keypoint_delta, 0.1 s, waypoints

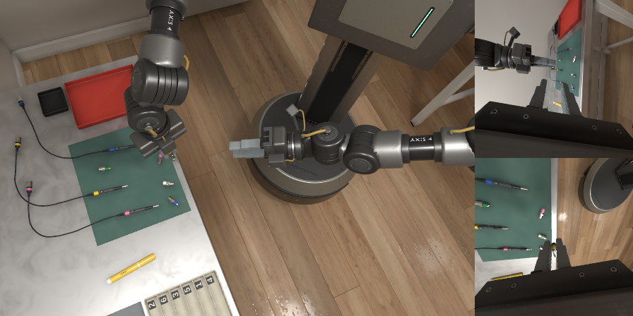R -90 872 382, 14 99 0, 80 -12 59, 11. L 70 828 372, -95 32 4, 32 95 -4, 28. Camera 996, 8 92 39, 100 -9 0

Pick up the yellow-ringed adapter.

R509492499517498502492501497 L482511496491481499498479497
